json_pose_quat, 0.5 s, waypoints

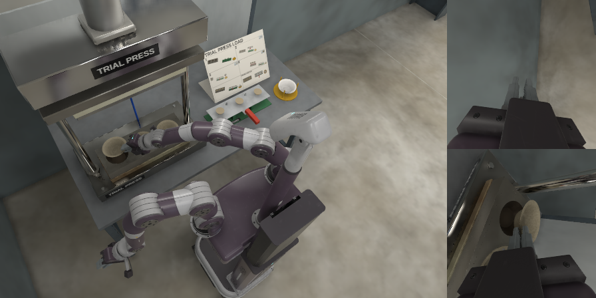R 548 307 1016, 56 56 -61, 43 44 79, 7. L 175 608 912, 19 68 -70, -18 -68 -71, 15. Base. Camera -242 417 2209, 39 -34 -85, -57 -82 7
{"right": {"position": [0.548, 0.307, 1.016], "rotation": [0.168, 0.340, 0.832, 0.405], "gripper": 0.007}, "left": {"position": [0.175, 0.608, 0.912], "rotation": [0.381, -0.915, 0.121, -0.053], "gripper": 0.015}, "base": [0.000, 0.000, 0.000]}

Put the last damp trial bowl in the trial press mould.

{"right": {"position": [0.547, 0.312, 0.984], "rotation": [0.157, 0.336, 0.844, 0.388], "gripper": 0.000}, "left": {"position": [0.176, 0.609, 0.912]}}
